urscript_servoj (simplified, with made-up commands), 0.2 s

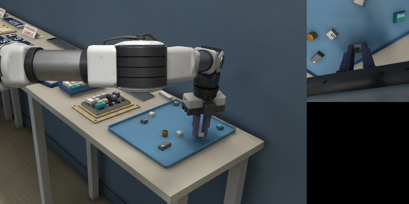R joints 47 98 -107 88 -79 73 -42, 800 -47 30, -1 3 -100, 98 -17 -1, 17. Torso joints 627. Base. Camera 225 -798 593, 43 78 -45, 88 -47 3
servoj([0.8253, 1.7153, -1.8629, 1.5368, -1.3828, 1.2791, -0.7359])
rq_move(215)
set_torso([0.627])
set_base([0.000, 0.000, 0.0000])

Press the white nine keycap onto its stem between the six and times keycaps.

servoj([0.6074, 1.8025, -2.0170, 1.5095, -1.5127, 1.4408, -0.6304])
rq_move(227)
set_base([0.000, 0.000, 0.0002])
